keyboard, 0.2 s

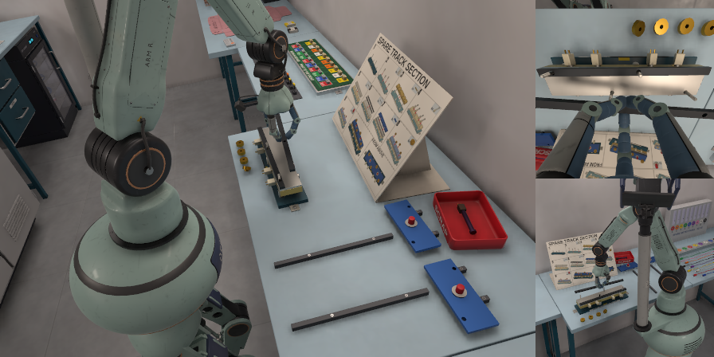R -41 564 864, 0 100 1, 31 -1 95, 7, tips 0 -4 146, 4 5 147, -20 11 146. Base. Camera 677, -8 63 77, 99 13 0

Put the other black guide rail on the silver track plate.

> x1
